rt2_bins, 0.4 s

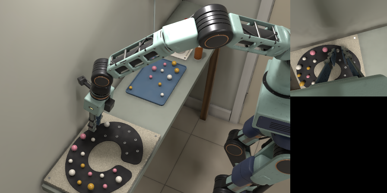R 621 288 58, 21 -2 -98, -10 -99 0, 22. Base. Camera 164 1004 1108, 24 -63 -74, -94 -35 0

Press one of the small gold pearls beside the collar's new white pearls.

0 120 66 140 129 138 126 214 128 128 128
